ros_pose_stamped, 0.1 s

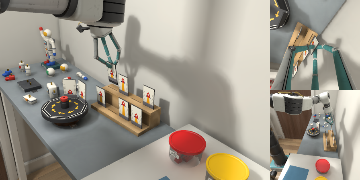R 701 115 184, 32 -1 -95, 95 -1 32, 0, tips 0 -7 198, 4 3 199, -4 3 199. Base. Camera 28 -644 583, 65 61 -45, 69 -72 4
pose: {position: {x: 0.7011, y: 0.1146, z: 0.1837}, orientation: {x: 0.700, y: 0.695, z: 0.113, w: 0.117}}
gripper: {position: 0.0000}
thumb: {thumb_x: 0.0000, thumb_y: -0.0073, thumb_z: 0.1983}
index: {index_x: 0.0038, index_y: 0.0033, index_z: 0.1991}
middle: {middle_x: -0.0040, middle_y: 0.0032, middle_z: 0.1993}
base: {forward: 0.0000, left: 0.0000, turn_left: 0.000}

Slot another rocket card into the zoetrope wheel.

pose: {position: {x: 0.7006, y: 0.1137, z: 0.2014}, orientation: {x: 0.701, y: 0.695, z: 0.112, w: 0.116}}
gripper: {position: 0.0172}
thumb: {thumb_x: 0.0000, thumb_y: 0.0088, thumb_z: 0.1921}
index: {index_x: -0.0150, index_y: -0.0091, index_z: 0.1893}
middle: {middle_x: 0.0158, middle_y: -0.0089, middle_z: 0.1886}
base: {forward: 0.0001, left: 0.0000, turn_left: 0.000}
